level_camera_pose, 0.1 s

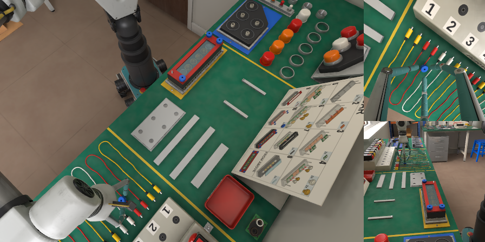R -200 659 -15, 1 100 -1, -58 0 -81, 36, tips 0 -25 200, 21 12 200, -21 12 199. Base. Camera 1483, -1 93 36, 100 1 0
R450665246501600499442500419036t500500500i500500500m500500500 B500500500

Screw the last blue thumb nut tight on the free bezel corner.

R449665246503600503439504421036m500500501
